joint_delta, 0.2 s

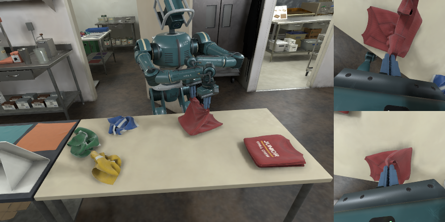R joints 79 4 -74 69 74 -100 -127, 514 19 976, 1 0 -100, 16 -99 0, 4. L joints 81 16 -84 115 74 -100 106, 366 6 976, 17 3 -99, 16 -99 0, 4. Torso joints 417. Base. Camera 1307 -459 1524, -81 25 -53, 32 95 -5

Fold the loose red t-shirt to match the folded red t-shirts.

R497492498493497503504496 L496514498511495504493496 B500500500
